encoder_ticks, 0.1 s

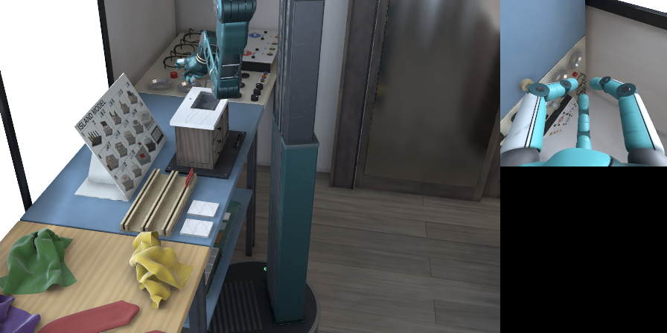R joints 84 17 95 15 -94 -15, 217 -529 208, 45 -76 -47, 9 -49 87, 24, tips 0 -20 152, 18 10 152, -17 10 152. Torso joints 833. Base. Camera 278 1612 1120, -13 -83 -54, -99 15 1
3007,2246,3126,2220,974,1879,24,0,-20,152,18,10,152,-17,10,152,833,0,0,2048

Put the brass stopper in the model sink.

3013,2266,3063,2263,997,2051,23,0,-20,152,17,10,153,-17,11,152,833,0,0,2048
